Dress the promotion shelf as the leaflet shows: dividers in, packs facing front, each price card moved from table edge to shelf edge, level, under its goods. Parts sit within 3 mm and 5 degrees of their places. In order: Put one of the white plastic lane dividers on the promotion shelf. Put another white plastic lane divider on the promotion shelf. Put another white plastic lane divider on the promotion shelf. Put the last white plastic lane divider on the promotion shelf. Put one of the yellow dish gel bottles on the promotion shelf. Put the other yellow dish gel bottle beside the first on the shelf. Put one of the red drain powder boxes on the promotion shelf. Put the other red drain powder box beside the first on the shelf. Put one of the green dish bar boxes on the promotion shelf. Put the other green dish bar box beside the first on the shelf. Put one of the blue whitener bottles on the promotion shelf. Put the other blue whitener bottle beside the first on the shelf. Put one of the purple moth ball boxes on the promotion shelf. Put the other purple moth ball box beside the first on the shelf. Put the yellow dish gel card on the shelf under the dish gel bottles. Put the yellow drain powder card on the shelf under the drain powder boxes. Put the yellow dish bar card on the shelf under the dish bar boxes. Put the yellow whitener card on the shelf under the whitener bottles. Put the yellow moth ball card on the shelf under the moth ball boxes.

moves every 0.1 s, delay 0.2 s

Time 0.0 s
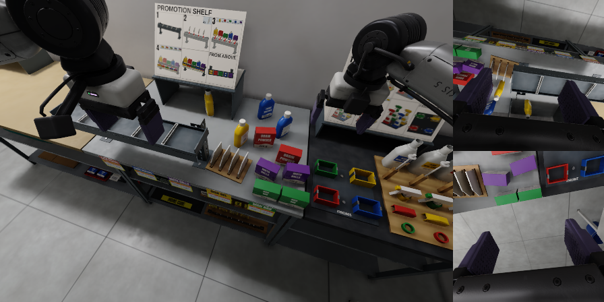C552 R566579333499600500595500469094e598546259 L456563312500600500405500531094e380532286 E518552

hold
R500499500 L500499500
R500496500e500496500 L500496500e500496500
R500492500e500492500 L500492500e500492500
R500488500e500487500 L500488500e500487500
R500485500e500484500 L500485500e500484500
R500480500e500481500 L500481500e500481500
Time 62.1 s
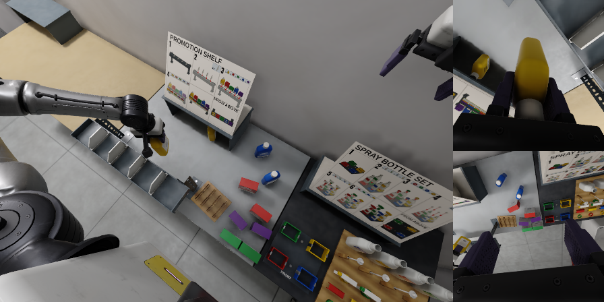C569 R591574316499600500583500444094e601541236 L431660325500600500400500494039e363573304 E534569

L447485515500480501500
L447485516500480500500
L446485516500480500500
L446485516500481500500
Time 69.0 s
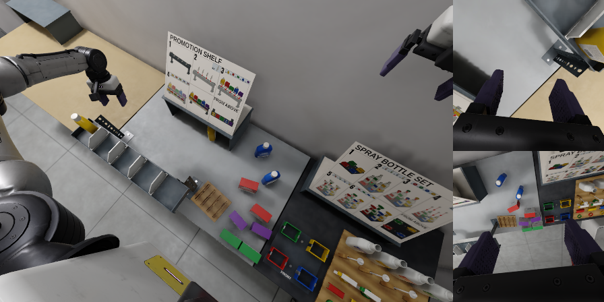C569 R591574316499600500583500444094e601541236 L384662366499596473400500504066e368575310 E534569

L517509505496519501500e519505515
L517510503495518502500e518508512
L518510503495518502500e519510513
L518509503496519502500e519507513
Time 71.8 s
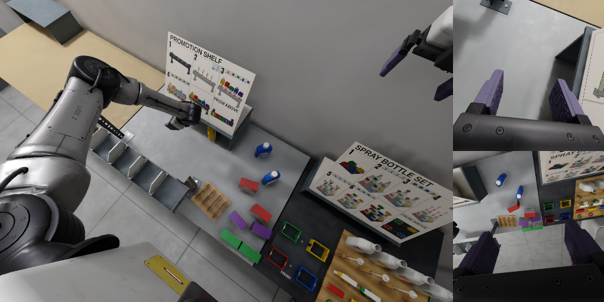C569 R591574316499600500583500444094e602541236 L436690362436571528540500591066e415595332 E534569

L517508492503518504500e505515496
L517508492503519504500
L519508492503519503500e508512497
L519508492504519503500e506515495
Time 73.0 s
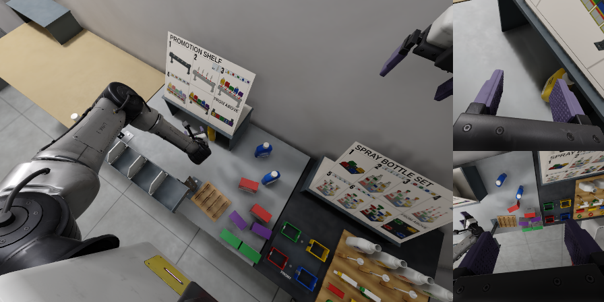C569 R591574316499600500583500444094e601541236 L461701352476554581596500529066e423611327 E534569

L531524501504517501500
L530528511503514500500
L524527519502509499500
L513520519
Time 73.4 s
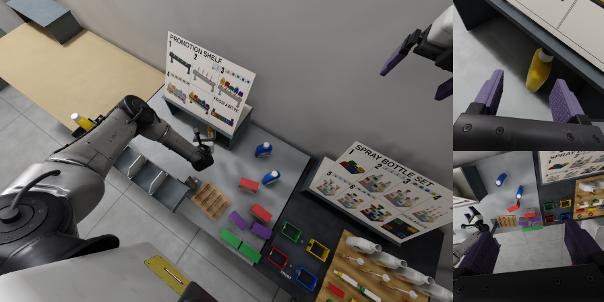C569 R591574316499600500583500444094e601541236 L474710352497548588600500503066e429619322 E534569

L504511514500501500500
L500504508
hold
hold
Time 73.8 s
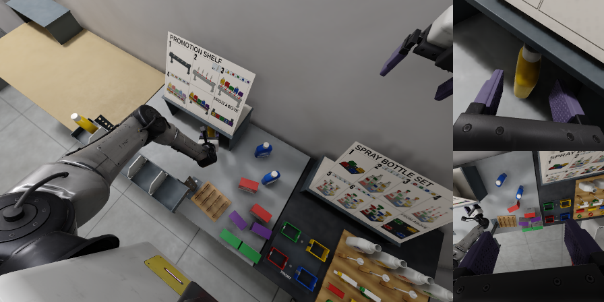C569 R591574316499600500583500444094e601541236 L479717359503547588600500497066e437625318 E534569

hold
L499504506
L499507511
L500510516
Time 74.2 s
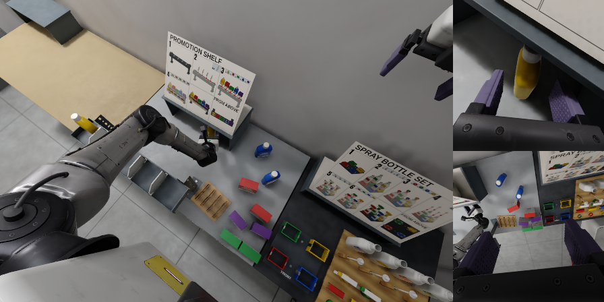C569 R591574316499600500583500444094e601541236 L479718360503547588600500497066e437625318 E534569

L501510519
L501510518
L500508515
L500506512
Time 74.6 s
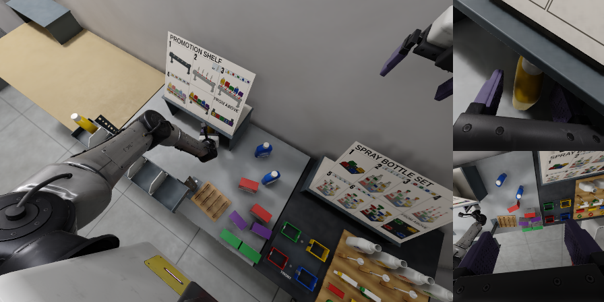C569 R591574316499600500583500444094e601541236 L479722367503547588600500497066e440628316 E534569

L500505509
L500503505
hold
hold
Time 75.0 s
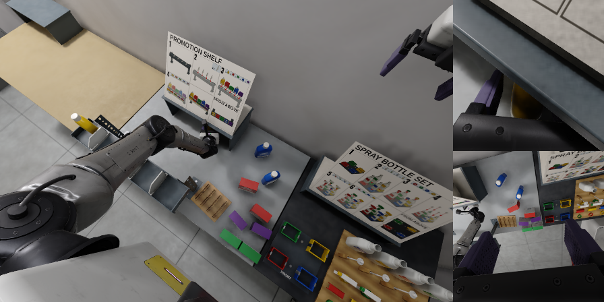C569 R591574316499600500583500444094e601541236 L479724371503547588600500497066e443630313 E534569

hold
L500500500500500500460
L500500500500500500460
L500500500500500500460
L500500500500500500460
L500500500500500500460
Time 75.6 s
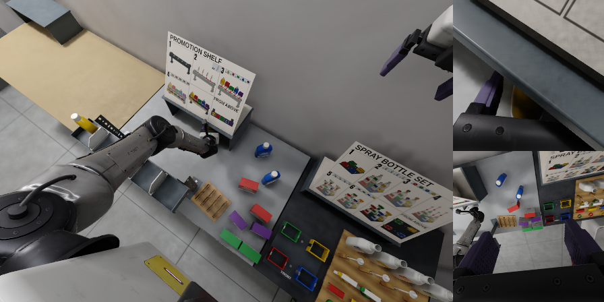C569 R591574316499600500583500444094e601541236 L479724372503547588600500497064e443631313 E534569

L500500500500500500460
L500500500500500500490
L500500500500500500490
L499500498500500500490
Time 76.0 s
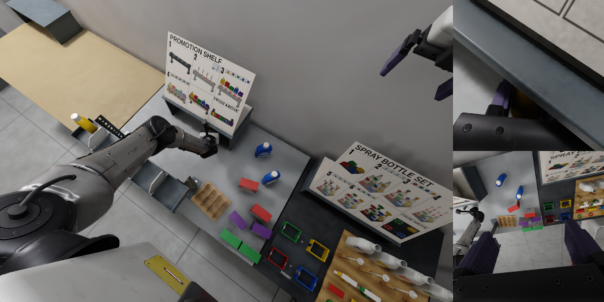C569 R591574316499600500583500444094e601541236 L479724372503547588600500497039e444631313 E534569

L496498494
L492496488
L488494484
L484492478
L479489470e468491507
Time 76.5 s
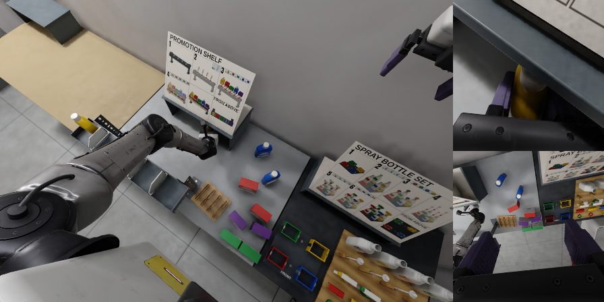C569 R591574316499600500583500444094e601541236 L477724369503547588600500497039e441629314 E534569

L478485469
L481483474
L489479484500500500500
L495476493
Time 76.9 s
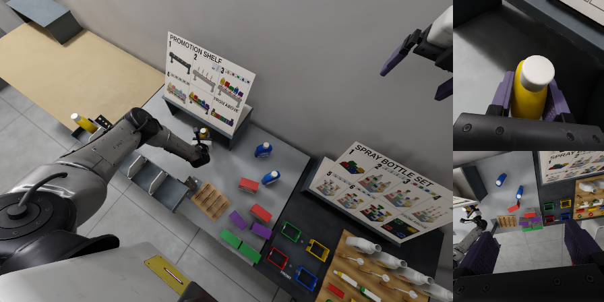C569 R591574316499600500583500444094e601541236 L469719357503547588600500497039e429626317 E534569

L498474499
L499474501
L495470501
L491463500501499500500e481475511
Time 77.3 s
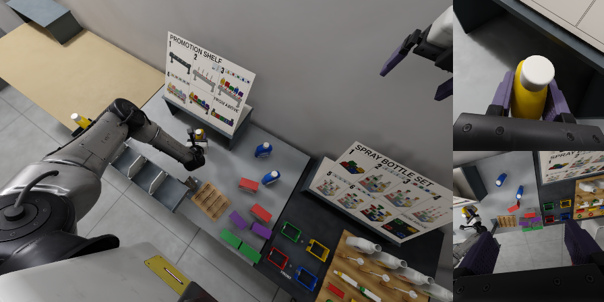C569 R591574316499600500583500444094e601541236 L466710352503548588600500497039e421619321 E534569

L484456499501496500500e475470510
L477452499500493499500e468469507
L469452498500491499500e463469503
L464454497501489498500e461471498
